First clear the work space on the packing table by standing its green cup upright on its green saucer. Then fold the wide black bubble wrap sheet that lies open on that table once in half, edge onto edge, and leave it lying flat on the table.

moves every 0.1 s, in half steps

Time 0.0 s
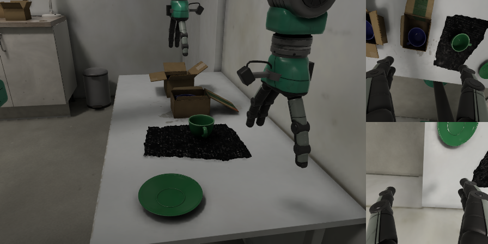C525 R542561361500600500473500596126t500425646i512574647m488574647e482474353 L497546493500600500526500404126t500575645i512426647m488426647e442451477

hold
Rt500506500i500495500m500495500 L493500504499506496500
Rt500510500 L483502511500516488500
Rt500504500 L474504515501522483500
Rt500503500i500496500m500496500 L465506516500526481500
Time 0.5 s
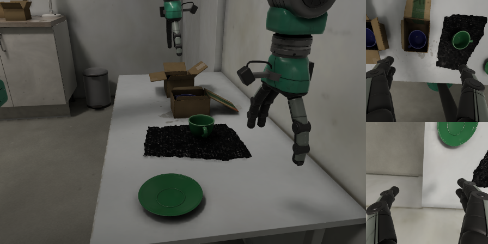C525 R542561361500600500473500596119t500432646i512568647m488568647e482474353 L493547495509600500514498401126t500575645i512426647m488426647e435448479

R495502515500506500500t500501500i500496500m500496500 L464508518500528481500
R489508538500514500500i500496500m500496500 L467504519501528480500
R483512566500524500500 L466508517501528480500
R480514582500532500500t500514503i500489502m500489502 L466504517500530478500
R475516593500534500500t500502500i500498500m500498500 L464506518499530479500
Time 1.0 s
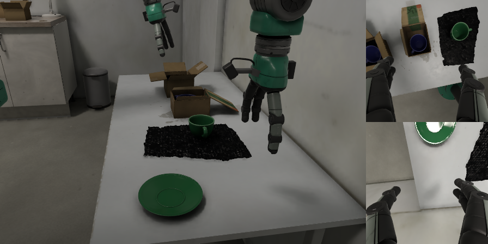C525 R538563376500600500493500600104t500439647i512560648m488560648e480474361 L485548500528596496486499401126t500575645i512426647m488426647e417444490

R473518594502534499500t500513502i500489502m500489502 L466508517500528481500
R471518595502536499500t500494498i500505499m500505499 L467506519501528480500
R474518596500536500500 L466508517501528480500
R477518596500536500500i500507498m500507498 L467508519499528479500
R476518595502536499500 L467506519499528479500
